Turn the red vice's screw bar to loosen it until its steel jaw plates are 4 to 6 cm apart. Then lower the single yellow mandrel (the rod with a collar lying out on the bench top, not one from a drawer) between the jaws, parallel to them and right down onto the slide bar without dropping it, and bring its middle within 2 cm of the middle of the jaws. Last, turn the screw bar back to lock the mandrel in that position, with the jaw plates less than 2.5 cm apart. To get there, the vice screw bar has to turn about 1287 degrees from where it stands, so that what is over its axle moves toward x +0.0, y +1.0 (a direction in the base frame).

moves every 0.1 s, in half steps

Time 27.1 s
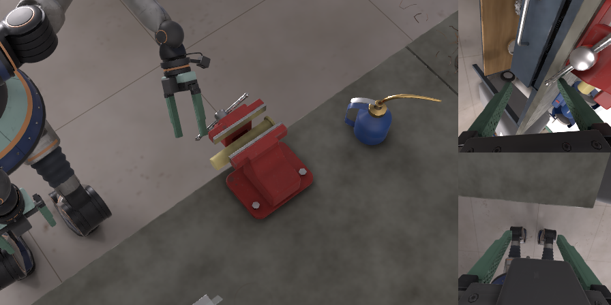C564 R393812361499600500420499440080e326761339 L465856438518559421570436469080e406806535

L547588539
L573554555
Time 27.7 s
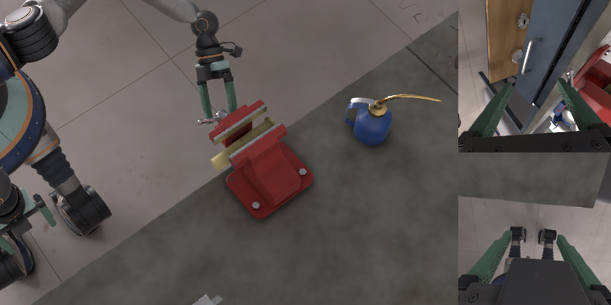C564 R393812361499600500420499440080e326761339 L484864454515560422570438466079e412813531

L515392506
L481392477
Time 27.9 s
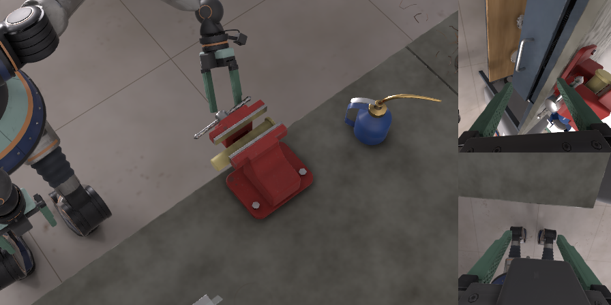C564 R393812361499600500420499440080e326761340 L485855455515561422571439465078e412809532

L454408455e476482515
L430442439
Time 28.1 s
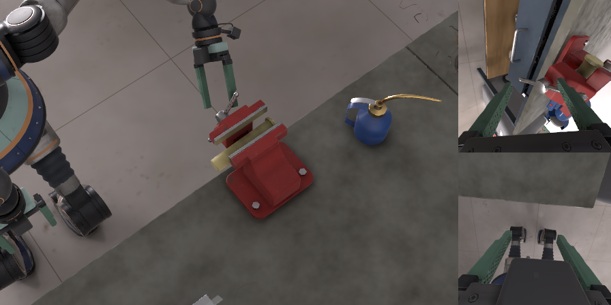C564 R393811361499600500420499440080e326761340 L481846451516562423572439466079e410806534

L414476428
L413524432
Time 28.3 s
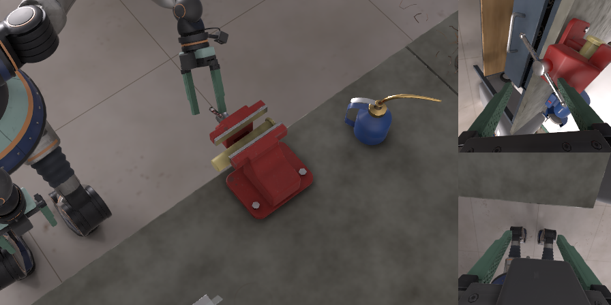C564 R393811361499600500420499440080e326761340 L474844444517561423572439467080e407805535

L427562447
L456590471
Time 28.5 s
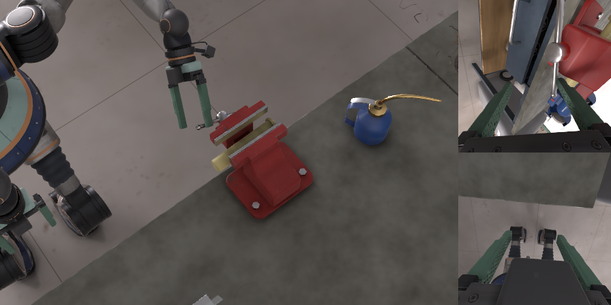C564 R393811361499600500420499440080e326761340 L468847439518560422571438468080e406804536

L483608495
L519604521e510548485
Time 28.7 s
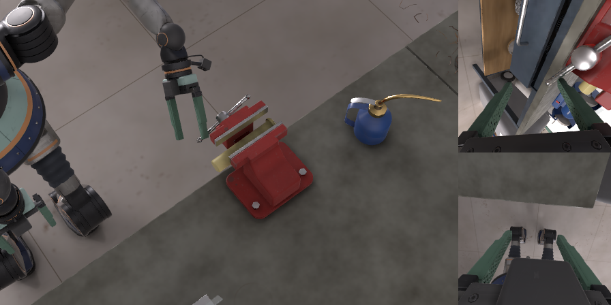C564 R393812361499600500420499440080e326761339 L465860437517559421571437468080e407807535

L550584542e511554481
L574550558
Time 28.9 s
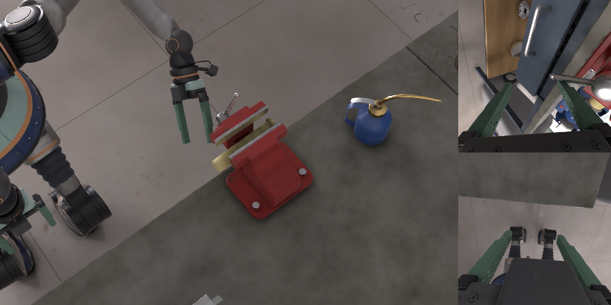C564 R393812361499600500420499440080e326761339 L470868441516559421570437467080e408813533

L585516565
L584474563
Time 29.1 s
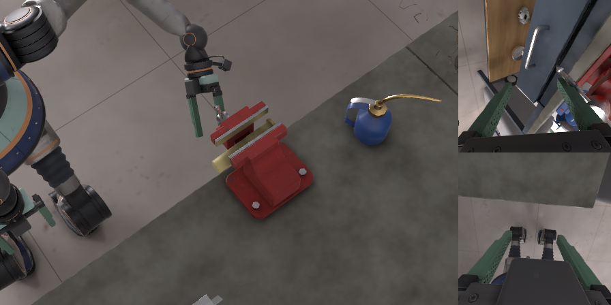C564 R393812360499600500420500440080e326761339 L478870447515560421570437466080e410816531

L571434549
L544404527
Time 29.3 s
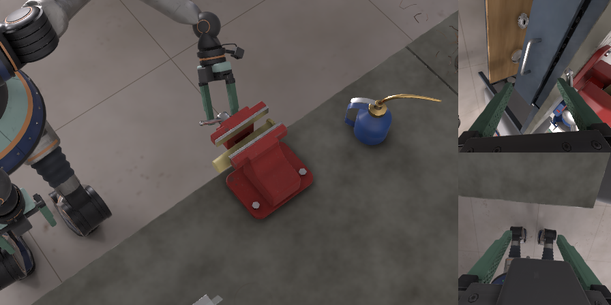C564 R393812361499600500420499440080e326761340 L485864453515560422570438465079e413814531

L514390504
L479392477
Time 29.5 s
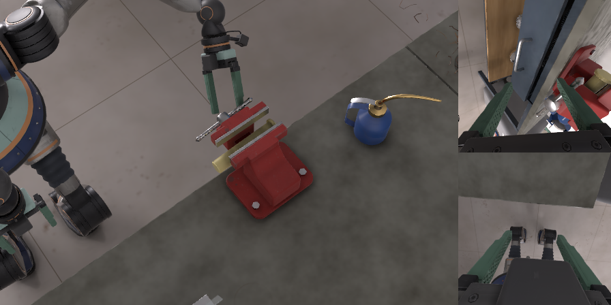C564 R393812361499600500420499440080e326761340 L486854454515561422571439465078e413810532

L450410454
L431444437
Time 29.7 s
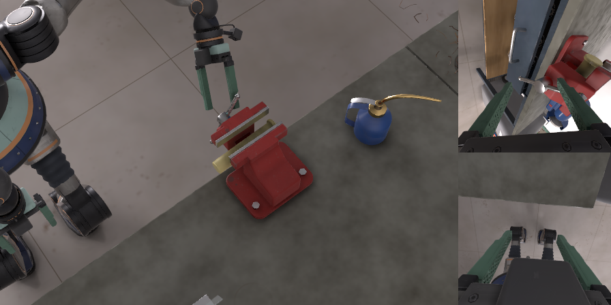C564 R393811361499600500420499440080e326761340 L483847451516562423572439466079e411807533

L414478426
L413524432e481500507
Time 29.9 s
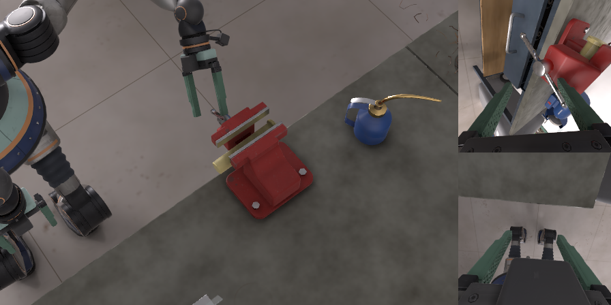C564 R393811361499600500420499440080e326761340 L477844445518562423572439468080e408805535

L427562449e490512500
L458590473
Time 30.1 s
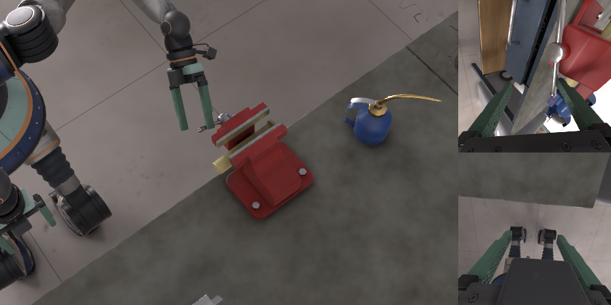C564 R393811361499600500420499440080e326761340 L468849437518560422571437468080e407806535

L483608493
L519604521
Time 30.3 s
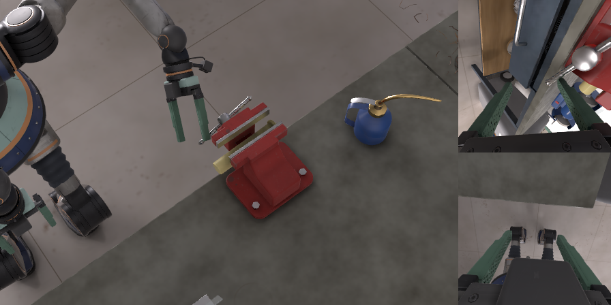C564 R393812360499600500420499440080e326761339 L466860436518559421570437468080e408809534

L552582542
L573542555
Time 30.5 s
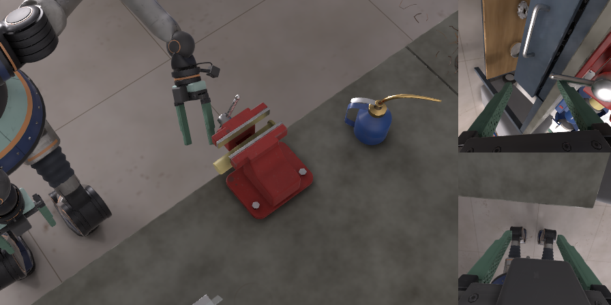C564 R393812361499600500420499440080e326761339 L469867438517559421570437467080e409813532

L578508560
L555496541
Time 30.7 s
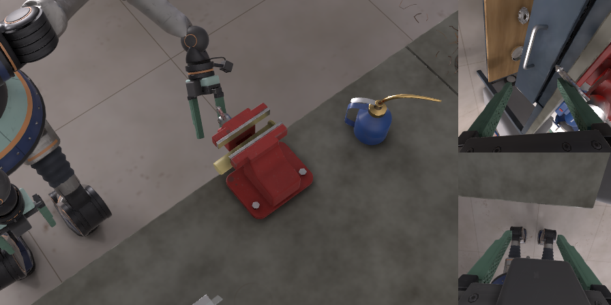C564 R393812360499600500420500440080e326761339 L477870444515560421570437466080e411816531

L526498518
L506498503
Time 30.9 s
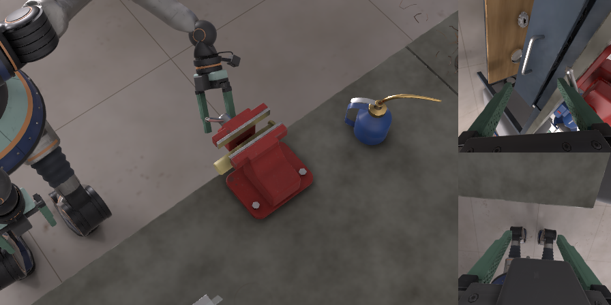C564 R393812361499600500420499440080e326761340 L481869448516560422571438466080e412816530

hold
L504494503
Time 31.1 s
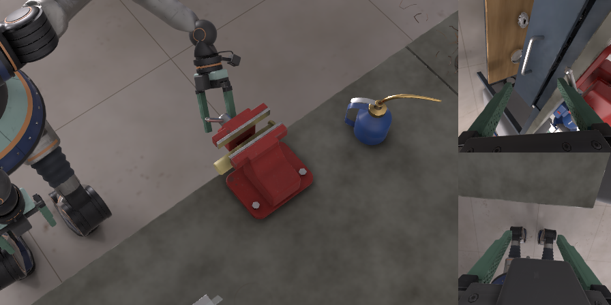C564 R393811361499600500420499440080e326761340 L482869448516560422571438467080e412815530

L528470518
L548442533
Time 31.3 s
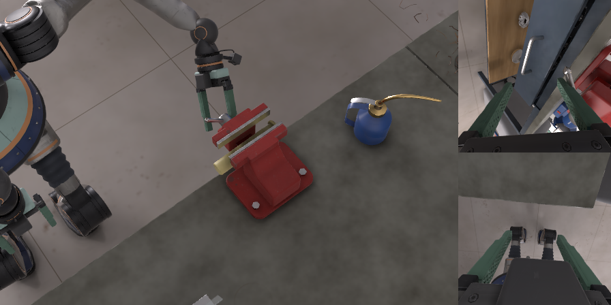C564 R393812361499600500420499440080e326761340 L483867449514561422571439465079e413815530

L542408527
L515392506
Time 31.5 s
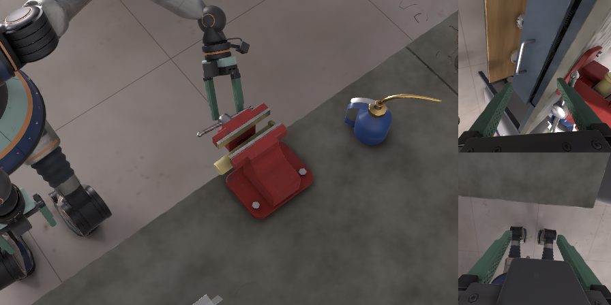C564 R393812361499600500420499440080e326761340 L487859453514561422571439465078e415812530

L481394477
L452412454
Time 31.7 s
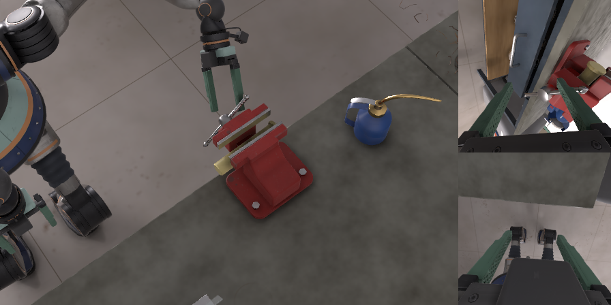C564 R393811361499600500420499440080e326761340 L485849451515562423572439465078e413809532

L431446437e472494514
L412482426
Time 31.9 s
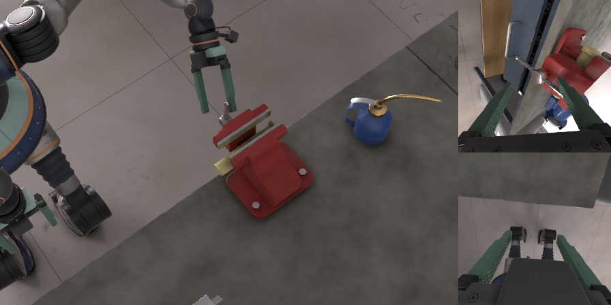C564 R393811361499600500420499440080e326761340 L480844446517562424572439467080e411807533

L413528432
L429566449
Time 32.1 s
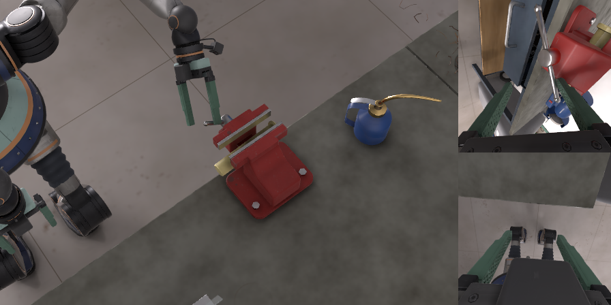C564 R393811361499600500420499440080e326761340 L471846438518561423572439468080e409806534

L458590473
L483610495
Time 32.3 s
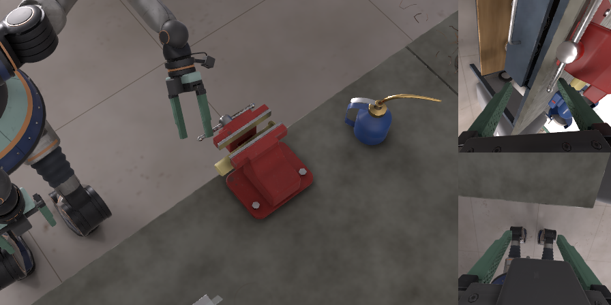C564 R393811361499600500420499440080e326761340 L468854434519559422571436469080e409807534

L520604525e508544485
L552586546
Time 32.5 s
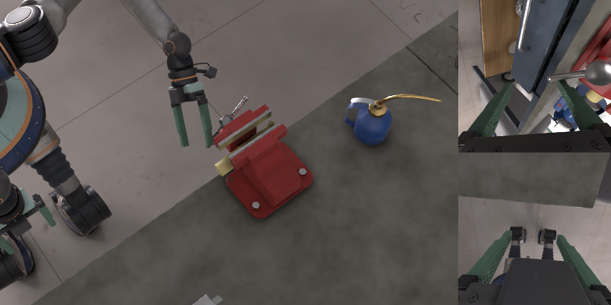C564 R393812361499600500420499440080e326761339 L468863435517559421570437468080e410812532

L574548560
L585512565
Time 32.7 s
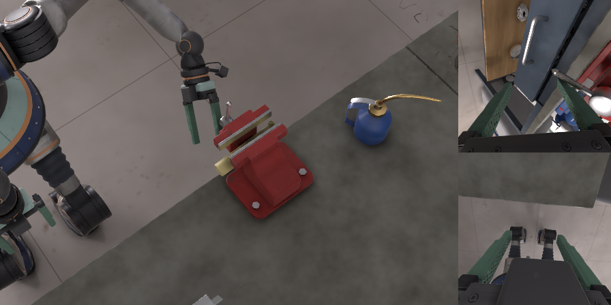C564 R393811361499600500420500440080e326761339 L476870442516559421570437466080e411816530

L582468561
L568432547
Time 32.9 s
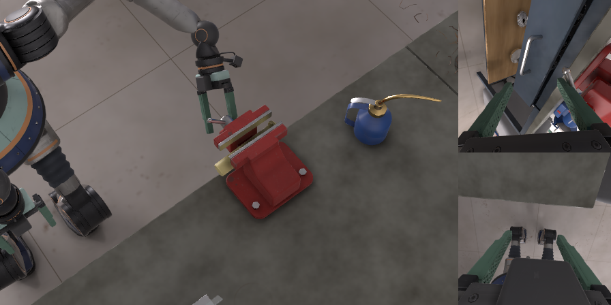C564 R393812361499600500420500440080e326761339 L482869447515560421570437466079e414816529

L539406524
L512392502
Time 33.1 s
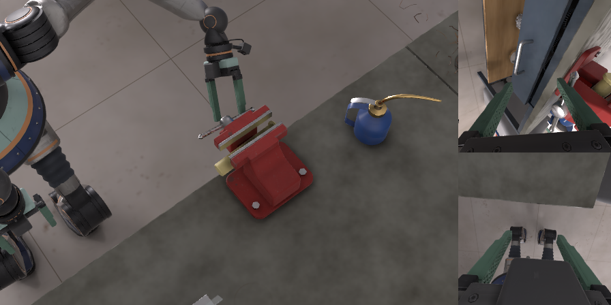C564 R393812361499600500420499440080e326761340 L487861451514561422571438465078e415813530

L478394474
L449412452
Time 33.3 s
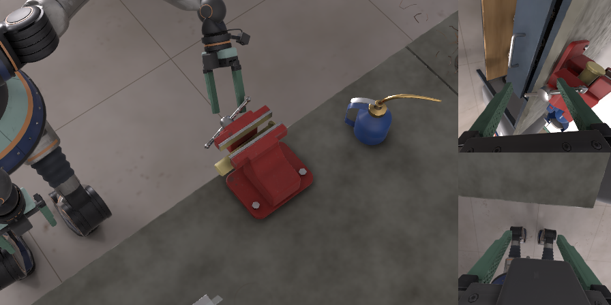C564 R393811361499600500420499440080e326761340 L486849450515562423572439465078e414810531

L429448435e474492514
L412482426e476498511
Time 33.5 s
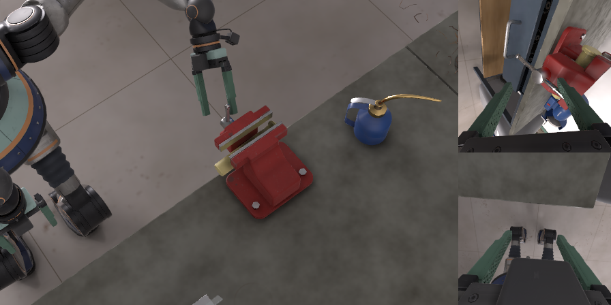C564 R393811361499600500420499440080e326761340 L480844444517562423572439467080e412808533

L415528435e481502507
L431568449e491506503
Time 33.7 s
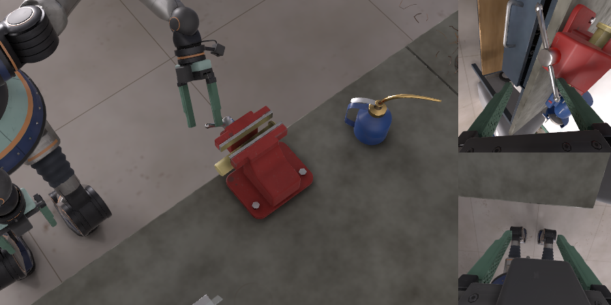C564 R393812361499600500420499440080e326761340 L472846437517561423572439467080e411807533

L459594474e498514498
L486610498e505526491
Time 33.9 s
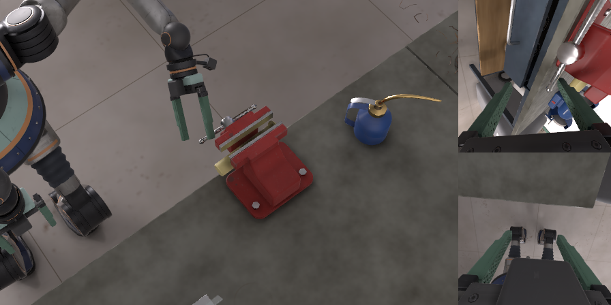C564 R393811361499600500420499440080e326761340 L469855433518559422571437469080e411808533

L521602523e508538485
L552582544
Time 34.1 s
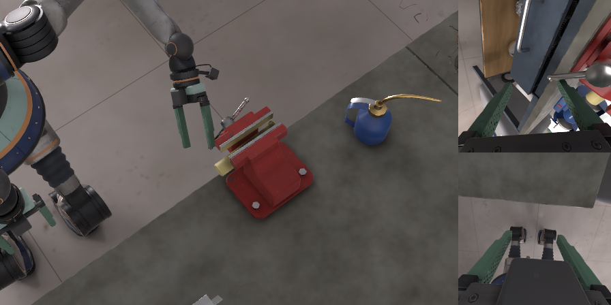C564 R393811361499600500420499440080e326761339 L470865435516560422571437467080e412812532

L576546558
L587510566
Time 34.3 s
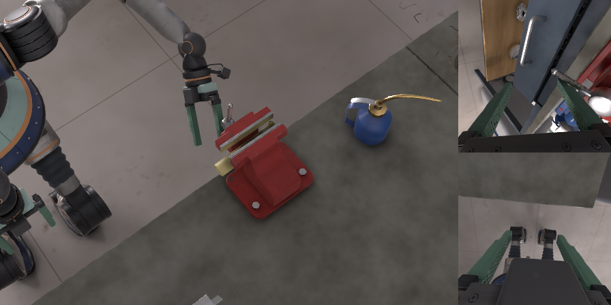C564 R393811361499600500420500440080e326761339 L475869439516559421570437467080e413817530

L582468561
L568430547
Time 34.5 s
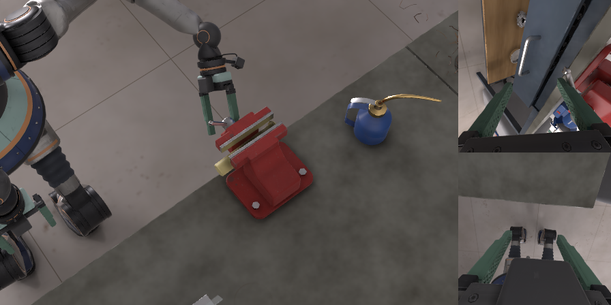C564 R393812361499600500420499440080e326761339 L485867447515560421570438466079e415816528

L537404522
L508392499
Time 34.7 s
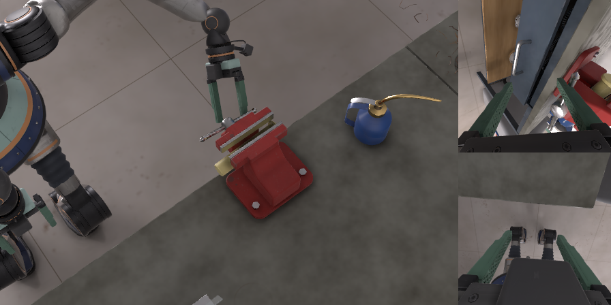C564 R393812361499600500420499440080e326761339 L489858450515561422571439465078e417813529

L474398472
L449420452e478490515
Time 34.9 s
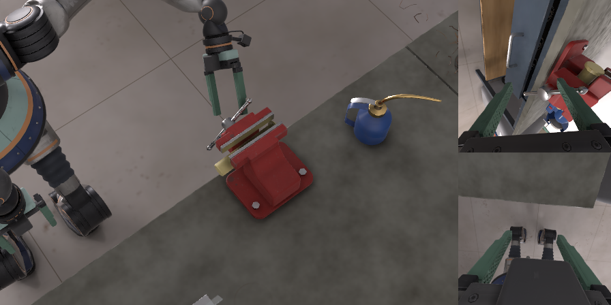C564 R393811361499600500420499440080e326761340 L488851449515562423571439465078e415810531

L436452442
L430480441
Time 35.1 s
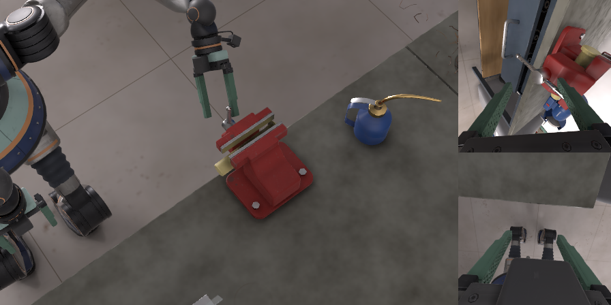C564 R393812361499600500420499440080e326761340 L481844443517561423572439467080e413809532

L438508454
L450520466
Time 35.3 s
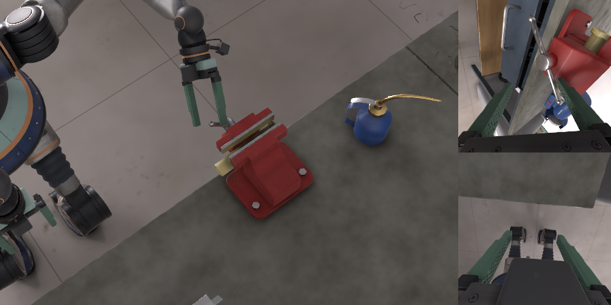C564 R393811361499600500420499440080e326761340 L476844439517561423572439467080e412808533

L463522476
L472518486
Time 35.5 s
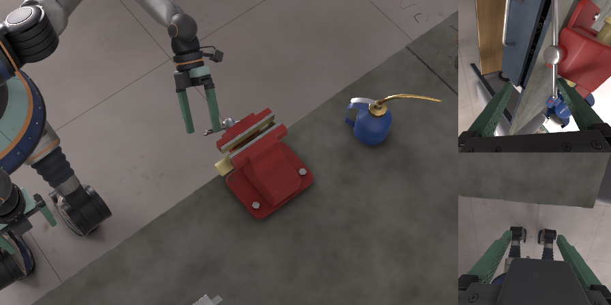C564 R393811361499600500420499440080e326761340 L473847436517561422572438468080e411808533

L483514493
L490508499
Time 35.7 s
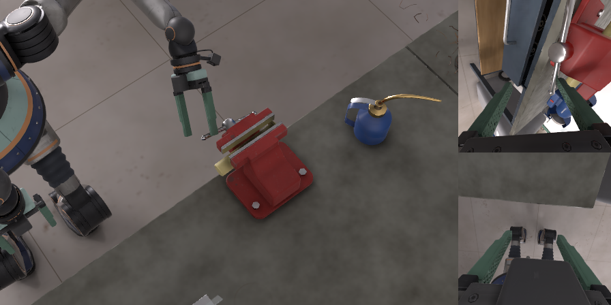C564 R393812361499600500420499440080e326761340 L471848434517560422571438468080e411808533

hold
hold
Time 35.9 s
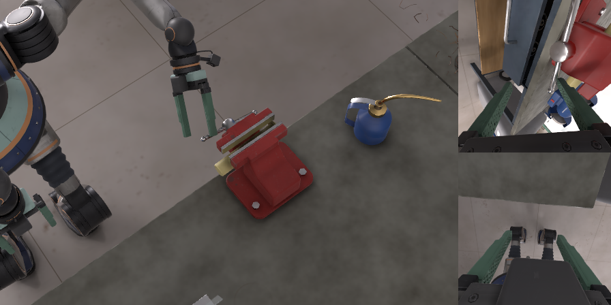C564 R393812361499600500420499440080e326761340 L471849434517560422571438467080e411809533

hold
L494506501
L492510499
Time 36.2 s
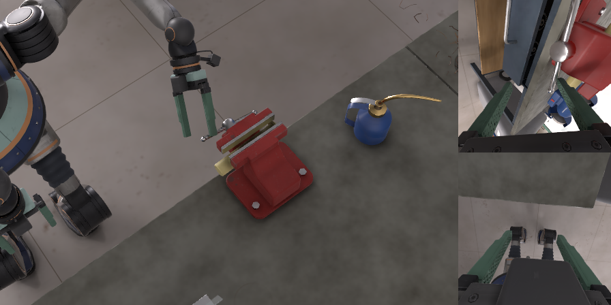C564 R393812361499600500420499440080e326761340 L470849434517560422571437467080e411809533

L490514499502502500500
L490514499
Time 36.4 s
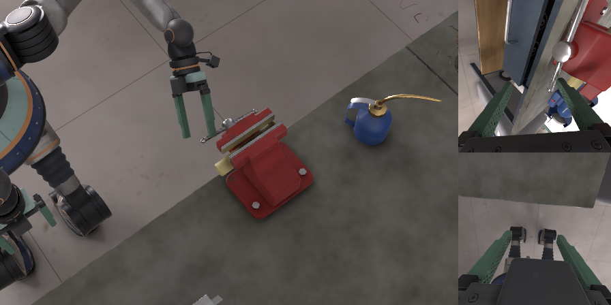C564 R393812361499600500420499440080e326761340 L470850434517560422571437467080e411809533

L490514499
L492514499
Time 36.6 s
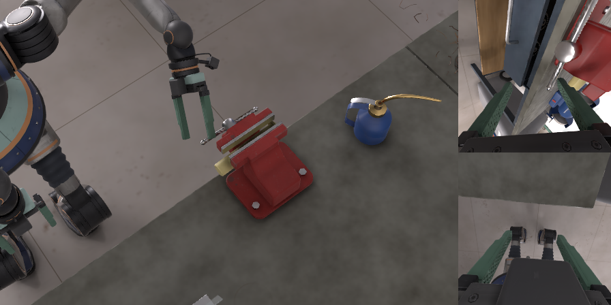C564 R393812361499600500420499440080e326761340 L470851434517560422570437467080e411809533

L492516499
L492516499
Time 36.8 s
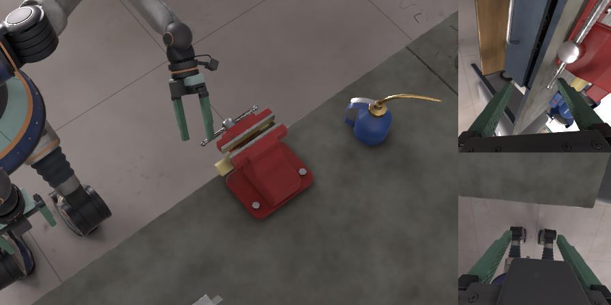C564 R393812361499600500420499440080e326761340 L469852433517560422570437467080e411809533

L492516499
L492516499502502502500
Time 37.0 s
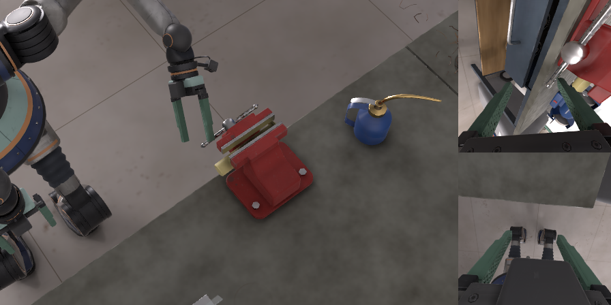C564 R393811361499600500420499440080e326761340 L469853433517560422570437467080e411809533

L494516499
L494518501
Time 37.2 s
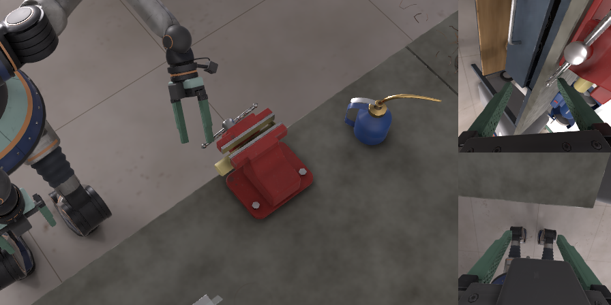C564 R393811361499600500420499440080e326761340 L469854433517560422570437467080e411809533

L496518501
L496522501
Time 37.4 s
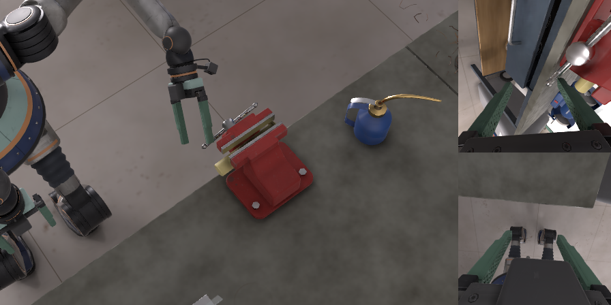C564 R393811361499600500420499440080e326761340 L469855433517559421569436467080e411809533

L495524503
L495526503
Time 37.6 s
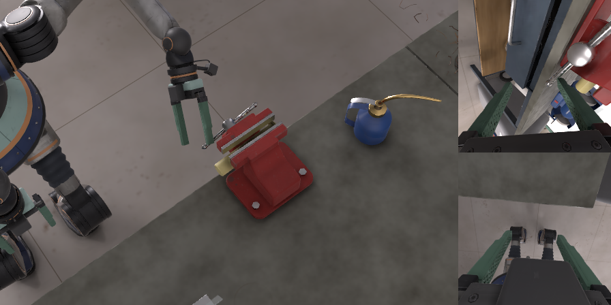C564 R393811361499600500420499440080e326761340 L469855432517559421569435467080e411810533

L502502500500500500500
hold
